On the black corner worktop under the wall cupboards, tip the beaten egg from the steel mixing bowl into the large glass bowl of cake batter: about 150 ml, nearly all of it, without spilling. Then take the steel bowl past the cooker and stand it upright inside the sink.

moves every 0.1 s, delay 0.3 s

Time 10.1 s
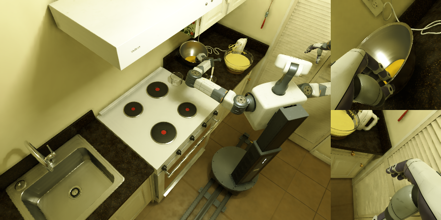C553 R765749558500600500475500597096t515488623i521606624m504606625r487607622l472604602e810765502 L582815621490592537525538411000t517462623i521450625m503453622r488453621l473451608e551759512

L502495499493500498500t501465480m499506497r500504498l501501500
L501495500495500498500t500473487i498520489m499505497r500503498
Lt500490497i499507497m500502499r500501499
L501498500t500501500i500499500m501499500r500499500l499498500
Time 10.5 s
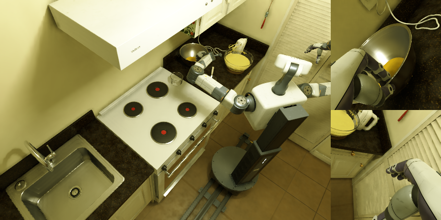C553 R765749558500600500475500597096t515488623i521606624m504606625r487607622l472604602e810765502 L583812620493597523526524406000t518462623i521449625m506453622r489453621l472451608e554753514

Lt500503500i500497500m501497500r500497500l499496500
Lt500504499i500495500m501495500r500495500l498493500
Lt498516500i500483500m501480502r500477501l499480501
Lt497517500i500482500m500481502r500478501
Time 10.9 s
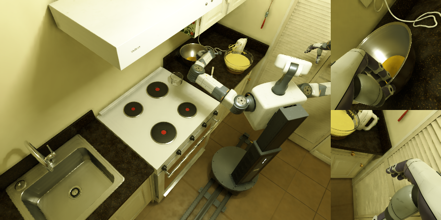C553 R764749558500600500475500597096t515488623i521606624m504606625r487607622l472604602e810765502 L583811620495598519526519406000t518464623i520448625m505452623r488453621l473451609e554752515

Lt498511501m499485502r500485500l501485500
Lt499501501i500495500m498493501r500494500l501493500
Lt499497501l501496500
hold
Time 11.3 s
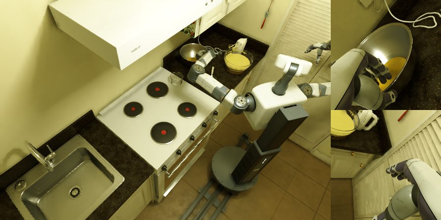C553 R765749558500600500475500597096t515488623i521606624m504606625r487607622l472604602e810765502 L584811620495598519526519405028t516477623i521434625m506436624r488434622l471434610e554751515

Lt500498500
hold
hold
L499503500503500501500
